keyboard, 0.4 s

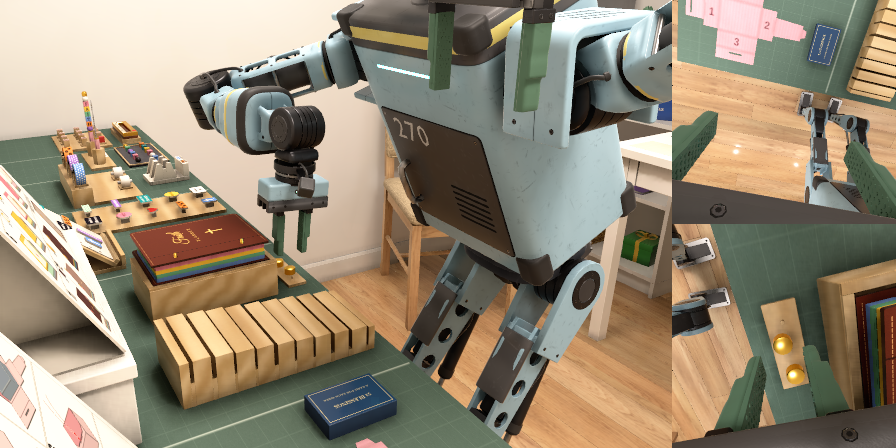R -81 449 1005, -8 100 -4, -87 -9 -49, 34. L 134 104 598, 0 100 0, -49 0 87, 110. Base. Camera 506, 0 38 93, 100 0 0

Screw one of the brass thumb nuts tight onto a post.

R> f30 s2
